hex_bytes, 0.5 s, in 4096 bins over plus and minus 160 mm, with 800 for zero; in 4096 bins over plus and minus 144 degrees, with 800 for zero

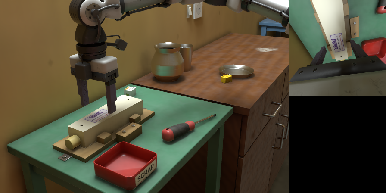R -125 311 701, 1 100 0, 82 -1 -57, 78. Base. Camera 1179, -1 39 92, 100 3 0

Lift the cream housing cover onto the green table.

7F38078B58017FE80A49B800800800
